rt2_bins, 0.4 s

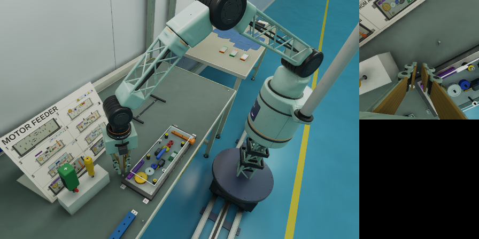R 771 560 842, 0 0 -100, -84 -54 0, 15. Base. Camera 538 1105 1705, 2 -73 -68, -98 -15 13

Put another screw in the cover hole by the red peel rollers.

0 128 128 116 128 128 134 233 128 128 128
